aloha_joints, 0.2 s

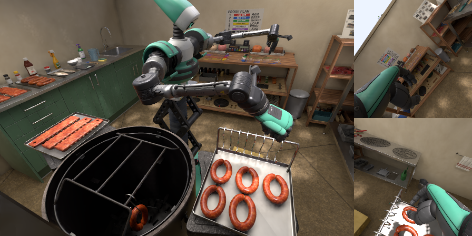R joints 86 68 -71 71 102 -65 3, 576 -413 1193, -1 35 -94, 100 5 1, 5, tips 15 32 124, 16 61 126, 6 43 74, -10 40 66, -22 39 59. L joints 84 73 -72 85 32 -108 77, 452 608 1192, -16 28 -95, -14 -95 -26, 31, tips 15 -24 125, 23 -70 126, 6 -70 125, -10 -40 66, -21 -39 60. Torso joints 378. Base. Camera 552 -934 1566, -44 70 -56, 86 50 -6
[1.457, 1.267, -1.262, 1.484, 0.562, -1.882, 1.343, 0.33, 0.015, -0.024, 0.125, 0.023, -0.070, 0.126, 0.006, -0.070, 0.125, -0.010, -0.040, 0.066, -0.021, -0.039, 0.060, 1.499, 1.184, -1.232, 1.235, 1.781, -1.133, 0.060, 0.06, 0.015, 0.032, 0.124, 0.016, 0.061, 0.126, 0.006, 0.043, 0.074, -0.010, 0.040, 0.066, -0.022, 0.039, 0.059, 0.378, 0.000, 0.000, 0.000]

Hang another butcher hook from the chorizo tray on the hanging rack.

[1.458, 1.269, -1.262, 1.487, 0.563, -1.884, 1.343, 0.32, 0.015, -0.024, 0.125, 0.023, -0.070, 0.126, 0.006, -0.069, 0.125, -0.010, -0.040, 0.065, -0.021, -0.039, 0.060, 1.489, 1.052, -1.230, 1.105, 1.768, -1.121, 0.011, 0.06, 0.015, 0.032, 0.124, 0.016, 0.061, 0.125, 0.006, 0.043, 0.074, -0.010, 0.040, 0.066, -0.021, 0.039, 0.060, 0.378, 0.000, 0.000, 0.000]
